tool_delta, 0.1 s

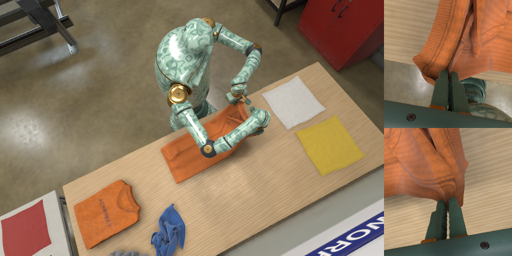R 238 1182 414, 0 100 -1, 90 0 43, 6. L 150 1180 604, 1 100 0, -90 1 -43, 4. Base. Camera 2189, -9 93 36, 100 9 0

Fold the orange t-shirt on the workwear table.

R499501500500500500502 L500500500500500500497 B500500500
